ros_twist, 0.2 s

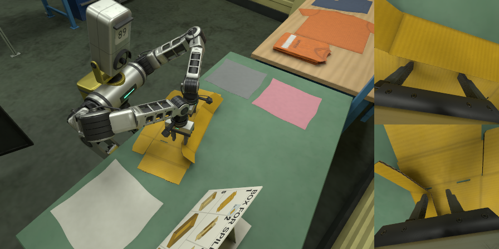R 405 -59 867, 0 0 -100, -100 -8 -1, 45. L 377 102 835, 1 0 -100, 13 -99 0, 110. Base. Camera 674 -552 1622, -28 59 -76, 89 45 2

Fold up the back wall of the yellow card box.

right_twist: {linear: {x: 0.000, y: 0.000, z: 0.000}, angular: {x: 0.00, y: 0.00, z: 0.00}}
right_gripper: {position: 0.044}
left_twist: {linear: {x: 0.000, y: 0.000, z: 0.000}, angular: {x: 0.00, y: 0.00, z: 0.00}}
left_gripper: {position: 0.110}
cmd_vel: {linear: {x: 0.000, y: 0.000}, angular: {z: 0.00}}
